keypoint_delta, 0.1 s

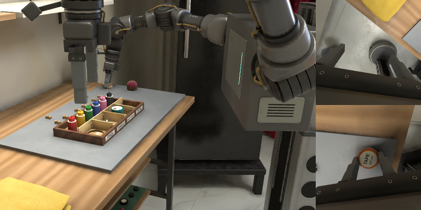R -236 514 1623, -19 98 1, 5 0 100, 46. L -125 196 605, 0 100 0, -1 0 100, 110. Camera 549, 1 36 93, 100 -2 0

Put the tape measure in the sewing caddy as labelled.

R501493498501500509499500489 L500500500
